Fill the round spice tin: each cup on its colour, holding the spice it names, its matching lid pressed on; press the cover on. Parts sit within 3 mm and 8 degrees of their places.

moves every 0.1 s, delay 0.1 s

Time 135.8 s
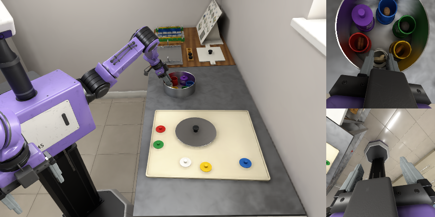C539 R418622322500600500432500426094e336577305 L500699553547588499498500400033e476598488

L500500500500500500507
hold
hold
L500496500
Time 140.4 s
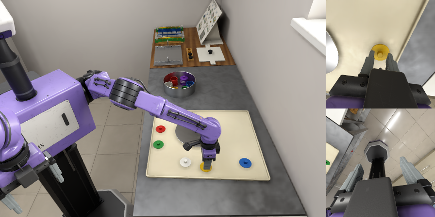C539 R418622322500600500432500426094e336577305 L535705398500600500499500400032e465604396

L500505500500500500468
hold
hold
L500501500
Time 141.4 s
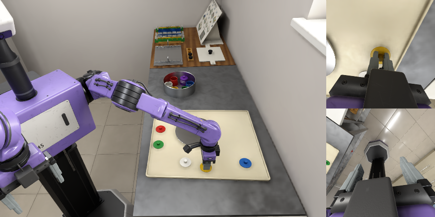C539 R418622322500600500432500426094e336577305 L535708398500600500499500400014e466605396

L498452510500498500500e486473502
L494449522500497500500e485469505
L491459540500495500500e490469510
L489475555500493501500e496475513
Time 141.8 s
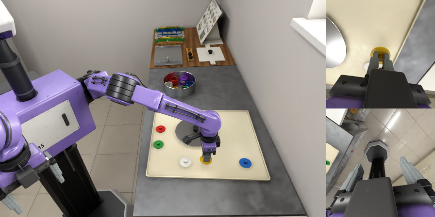C539 R418622322500600500432500426094e336577305 L535694402501600500501500400014e462597396

L488489565500491501500e503481516
L487496568500491501500e507485517
L486499568501491500500e509488518
L486500568501491500500e512490520
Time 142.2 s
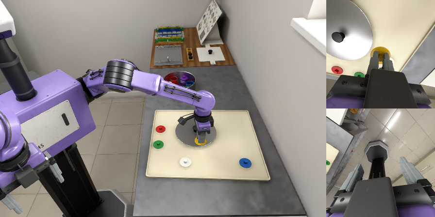C539 R418622322500600500432500426094e336577305 L531688422500600499510499401014e462589402

L485500568501491500500e514492522
L486500568500492500500e516493525
L486500568500492500500e517494527
L486500568501491500500e518496529
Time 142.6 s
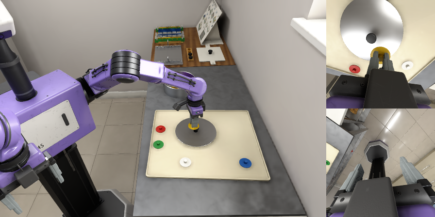C539 R418622322500600500432500426094e336578305 L526688447500600500521500402014e467585410

L486500568501491500500e519498531
L485500568501491500500e519500533
L485500568500491500500e519501536
L486500568501491500500e518503538
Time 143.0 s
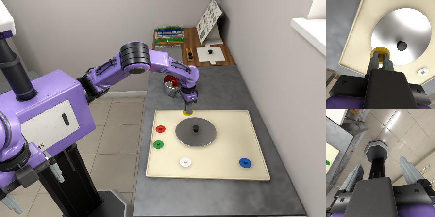C539 R418622322500600500432500426094e336578305 L521688471500600500531500405014e473584421

L486500568501491500500e518504540
L486500567501492500500e516506542
L486499567501492500500e515508544
L486500568501492500500e512510545
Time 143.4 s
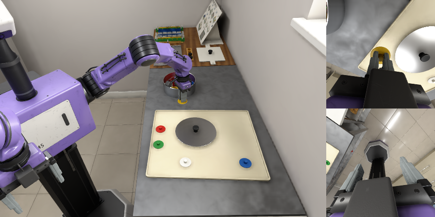C539 R418622322500600500432500426094e336577305 L515688495500600500541500409014e480585436

L486500568500491500500e510512547
L486500567500491500500e508514548
L487500564501492500500e505514546
L488500558501493500500e502514542
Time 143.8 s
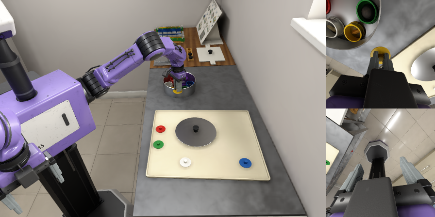C539 R418622322500600500432500426094e336578305 L510688519500600499551499414014e484589453

L491500545501494499500e500512533
L494499531501496499500
L497499516
L499499506500499500500
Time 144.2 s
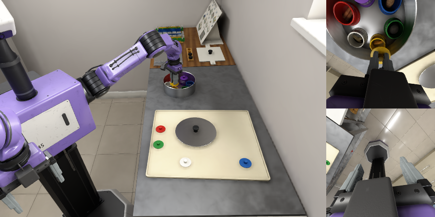C539 R418622323500600500432500426094e336578305 L507688537500600500557500418014e484594466

hold
hold
hold
L500512501
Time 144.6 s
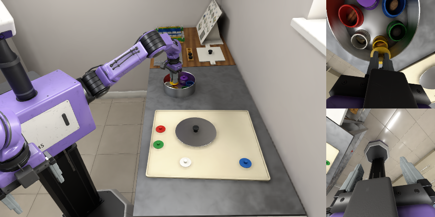C539 R418622322500600500432500426094e336578305 L507688538500600500558500418014e484594467

L500524501
L500529501
L501526500
L500520500
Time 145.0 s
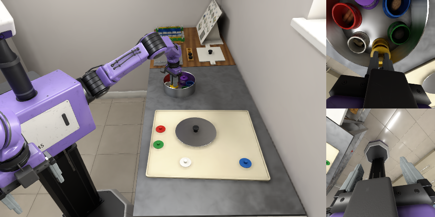C539 R418622322500600500432500426094e336578305 L507695539500600499558500418014e485597469

L500515500
L500512500
L500510499
L500511500500500500500
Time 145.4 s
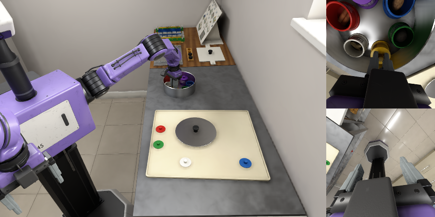C539 R417622322500600500432500426094e336577305 L506700539500600500558500418014e485600471

hold
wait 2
L500505500
L500500500499500500510
hold
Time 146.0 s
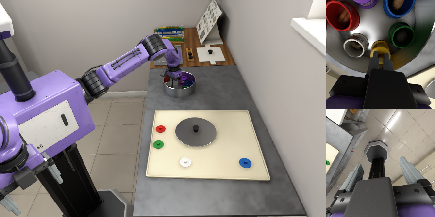C539 R417622322500600500432500426094e336578305 L506700538500600501558500418014e485600471

L501498501
hold
L500496500
L500483500e500494492
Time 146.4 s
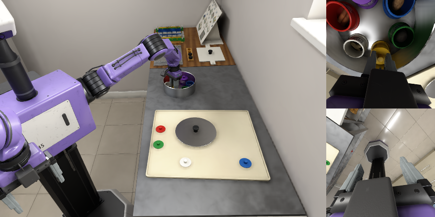C539 R418622322500600500432500426094e336578305 L507700539500600500558500418024e485599471

L500470496
L501466480500501500500
L502473460500502500500
L503486443500503500500
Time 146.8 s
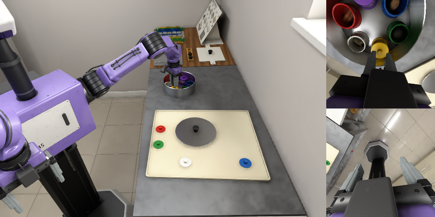C539 R418622323500600500432500426094e336577305 L507692537500600500558500418024e485595467

L503497434500504501508e496482448
L503504431500504501500e494486448
L503507431499504501500e491488449
L503508431499504500500e488490452
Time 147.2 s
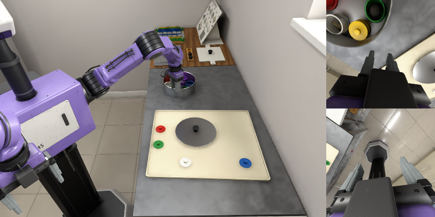C539 R418622322500600500432500426094e336577305 L508689515500600501554500416032e483588449

L503508430499504500500
L502508430500505501500
L503508430500504501500
L503508430499504501500e480497457
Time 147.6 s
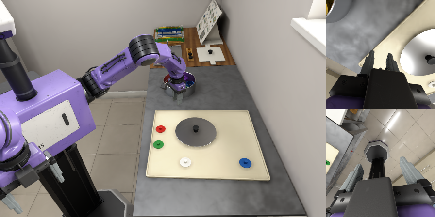C539 R418622322500600500432500426094e336577305 L509691491501600501550500413032e478584432

L503508431499504500500e479499459
L503508431499504500500e477500461
L503508431499504500500e476501464
L503508431499504500500e475503466
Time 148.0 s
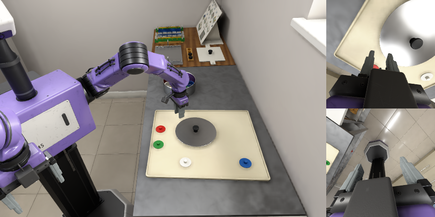C539 R418622322500600500432500426094e336577305 L511694466500600501545501411032e470584417

L503508431499505500500e475505468
L503508431499505500500
L503508431499504500500e478503477
L503508431499504501500e484498488
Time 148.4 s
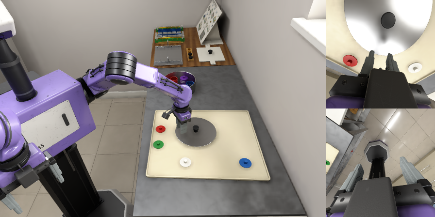C539 R418622322500600500432500426094e336578305 L512697442500600501540500409032e461586405

L503507432500504501500e489494496
L504506436499504500500e494494501
L504505444499503499500e497497501
L503504459499502499500e500499501
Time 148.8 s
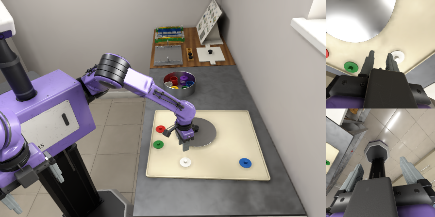C539 R418622322500600500432500426094e336577305 L513700418500600501536501407032e456585401

L501503473499502500500e501500501
L501501486e502500501
Le501500501
L500500499500500500500
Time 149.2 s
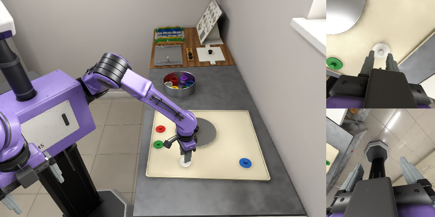C539 R418622322500600500432500426094e336577305 L514701406500600500534500406032e456585401

hold
hold
L499509501
L499517501
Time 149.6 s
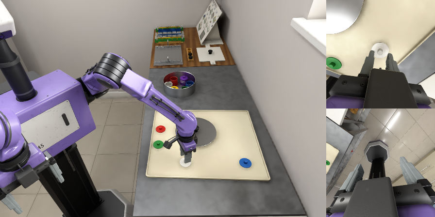C539 R418622322500600500432500426094e336578305 L514701406500600500534500406032e456585401

L499519501
L500515500
L500509500
L500504500500500500468
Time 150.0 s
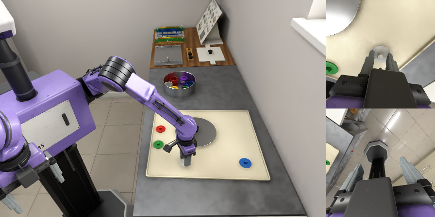C539 R418622322500600500432500426094e336578305 L513707406500600500534500406032e459588401

L500502500
hold
hold
hold
L500486500
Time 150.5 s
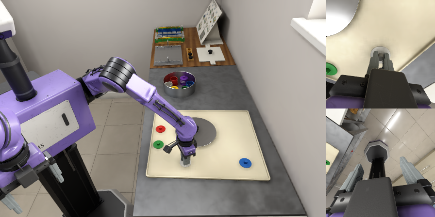C539 R418622322500600500432500426094e336578305 L513708406500600500534500406014e460588401

L500470502
L500454509e482469515
L497449521e482465521
L495459538500499500500
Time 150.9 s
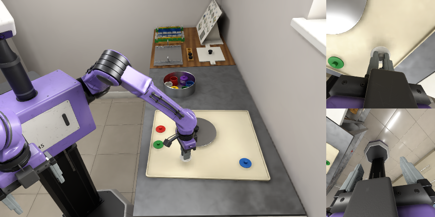C539 R418622322500600500432500426094e336578305 L514697407500600500534500406014e456583403

L494474554
L493489564
L493496567e510488528
L493500568e512493526
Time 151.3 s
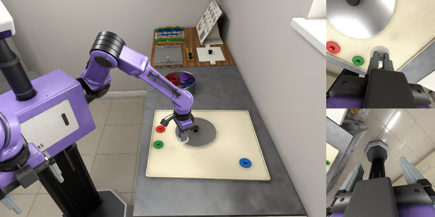C539 R418622322500600500432500426094e336577305 L511688426500600500534499406014e454573413

L492500568501499500500e514495527
L492500568e515495530
L493500569501498500500e516495534
L493501569e516497536
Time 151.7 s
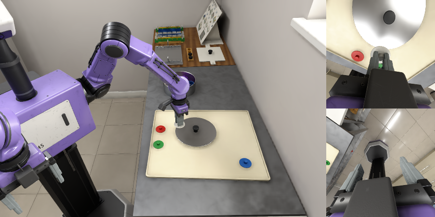C539 R418622322500600500432500426094e336577305 L509687450500600499535499406014e458570423

L493500569e515499537
L493500569e514501538
L492500569501499500500e513503538
L492500569
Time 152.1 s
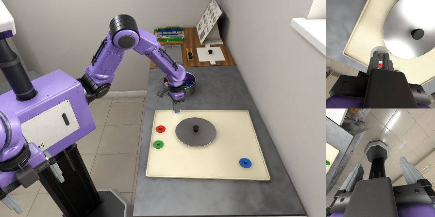C539 R418622322500600500432500426094e336577305 L506688474500600499536499407014e464569437

L492500569501499500500
L493500569
L493500569501499500500
L493500569
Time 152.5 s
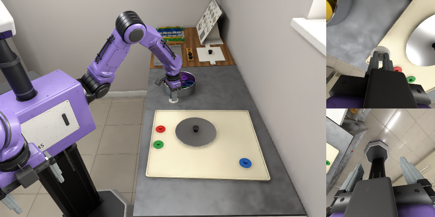C539 R418622322500600500432500426094e336578305 L504688498500600499537499407014e467571452

L492500569501499500500e510516537
L492500570501499500500e514521532
L493500570e515525530
L493500569501499500500e514529531
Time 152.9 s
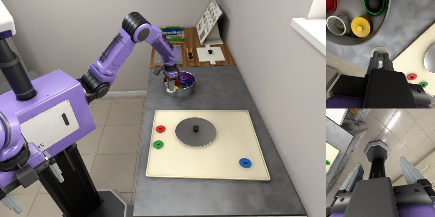C539 R418622322500600500432500426094e336577305 L501688522500600499538499408014e471576466

L493500567e511530533
L494500561e508529531
L495500551e507527525
L496500536e505521517
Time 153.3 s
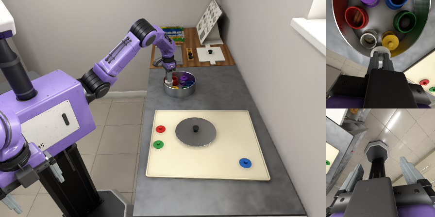C539 R418622323500600500432500426094e336577305 L499688545500600499539499408014e475586477

L497499523
L499499511501499500500
hold
hold
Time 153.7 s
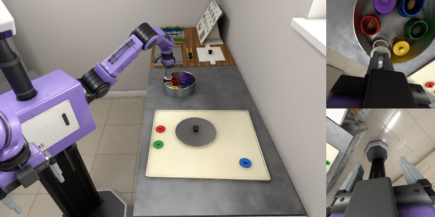C539 R418622322500600500432500426094e336577305 L498688553500600500540500408014e476592482

hold
L500512501
L500524501
L500530501
L500526501
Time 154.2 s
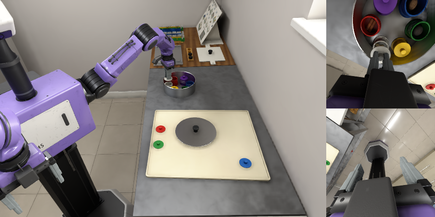C539 R418622322500600500432500426094e336577305 L498691553500600500540500408014e477594484

L501520500
L500515500
L500512499
L499510499
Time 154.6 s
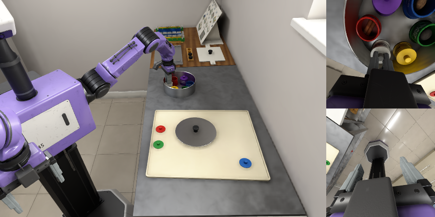C539 R418622323500600500432500426094e336577305 L498699553500600500540500408014e477598486

hold
L499510500499500500500
hold
hold
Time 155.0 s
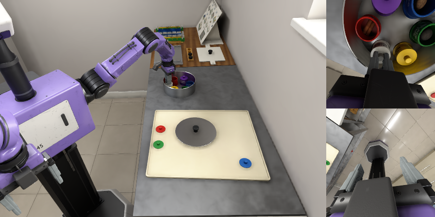C539 R417622322500600500432500426094e336577305 L498700553500600501540500408014e477599487

hold
L500505500
L500501500499500501510
L500500500
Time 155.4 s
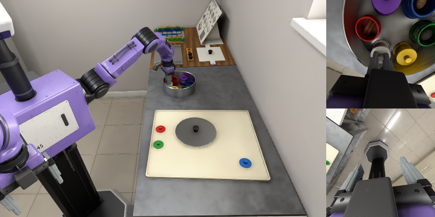C539 R417622322500600500432500426094e336577305 L498700553501600501540500408014e477598487

hold
hold
L499495499
L499483500
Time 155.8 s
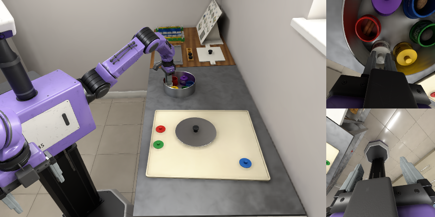C539 R418622322500600500432500426094e336577305 L498700553500600500540500408024e477598486

L501470497
L510466483501501499500
L519471465501503497500
L527483449501504496500e503474461
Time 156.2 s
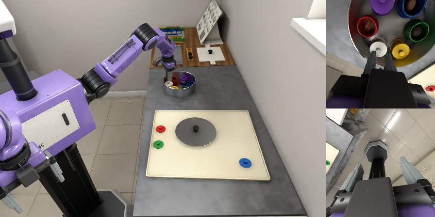C539 R418622323500600500432500426094e336577305 L500690550501600501539500408024e476593483

L530493442502505496508e504479459
L533501440502505496500e504484459
L533503440501505496500e502486462
L533504439501505495500e500488464
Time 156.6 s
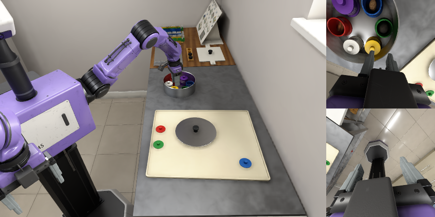C539 R418622322500600500432500426094e336577305 L511688530506600503534501406032e478585468

L533503439501505495500e499490465
L533504438501505495500e499493466
L533504438501505495500e499495466
L533504439500505495500e499497467
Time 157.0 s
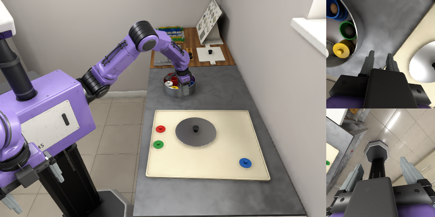C539 R418622322500600500432500426094e336577305 L523689508513599504528501404032e478581455

L533505439500505495500
L533505439500505495500
L533505439501504495500
L533505439501505495500
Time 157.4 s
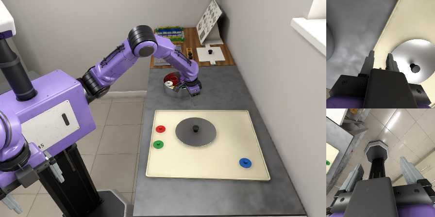C539 R418622322500600500432500426094e336577305 L535691486519598504522500402032e478581444

L533506439501505495500e501510468
L533506439500505495500e501512468
L533506439500505495500e501515468
L533506438500505494500e500516469
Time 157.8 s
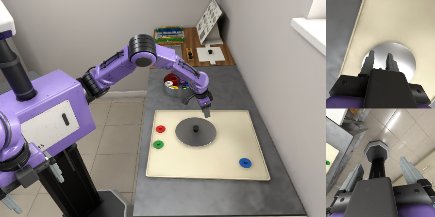C539 R418622322500600500432500426094e336577305 L547693465525597505517500401032e478584432

L533506438500505494500
L533506438500505494500
L533506439500505495500
L533506439500505495500
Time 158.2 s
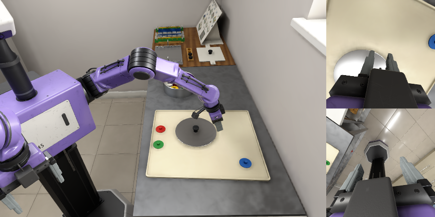C539 R418622322500600500432500426094e336577305 L558695443531595503511500401032e478591421

L533506439500505495500
L533506439500505494500e501533476
L533505440500505494500
L530505443500505495500
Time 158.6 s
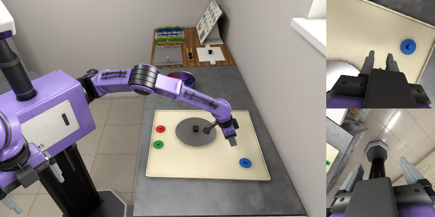C539 R418622322500600500432500426094e336577305 L570698421537593502505500400032e479601412

L527504450500504495500
L520503463500503496500
L514501476500502497500
L508500488
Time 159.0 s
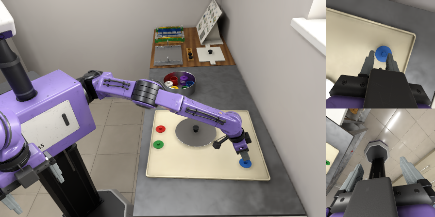C539 R418622322500600500432500426094e336578305 L579700404541591500500500400032e480613408

hold
hold
hold
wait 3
L501499501
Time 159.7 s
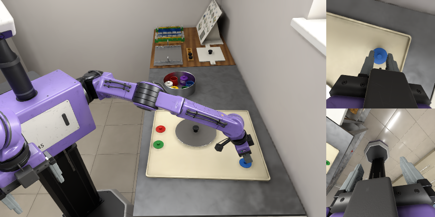C539 R418622322500600500432500426094e336578305 L580700402542591500500500400032e481615408

hold
hold
hold
L500509500
L499517500
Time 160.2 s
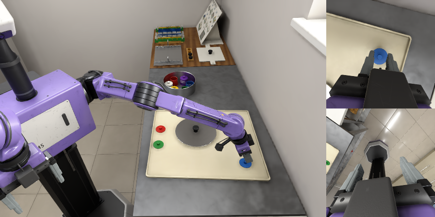C539 R418622322500600500432500426094e336578305 L581699402542591500500500400032e481616408

L499520500
L500515500
L500509500
L500505500500501500468
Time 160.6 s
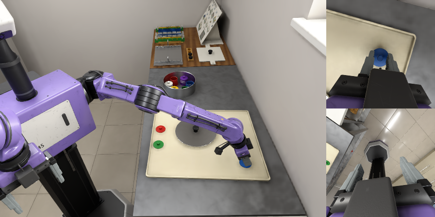C539 R418622322500600500432500426094e336578305 L581706402542591500500500400032e482619408

hold
L500501500
hold
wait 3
L500487500
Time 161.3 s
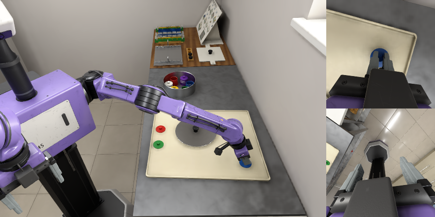C539 R418622322500600500432500426094e336578305 L580706402542591500499500400014e482620409

L499471501
L498454508500499500500e491467497
L493449518500498500500e489461498
L488457535500497500500e489460502
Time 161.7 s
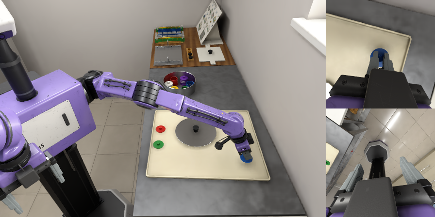C539 R418622322500600500432500426094e336577305 L580696404542591500499500400014e480614408

L484472550500496500500
L482487560500495501500
L481496564500495501500
L480500566500494501500
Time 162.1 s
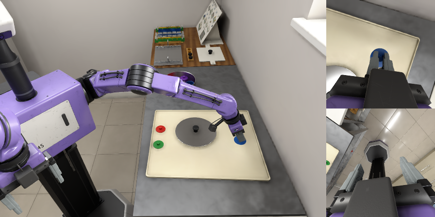C539 R418622322500600500432500426094e336578305 L575686421543590501504500400014e477600410

L479500565501495500500
L479500565501495500500e502479526
L479500564501495500500e502482528
L480500565500494500500e503483531
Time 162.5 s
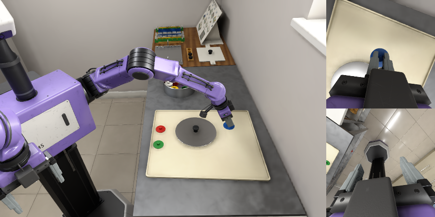C539 R418622322500600500432500426094e336578305 L567686444542591504510500401014e477590420

L480500564500494500500
L480500565500495500500
L479501564500495501500
L479500565500495500500
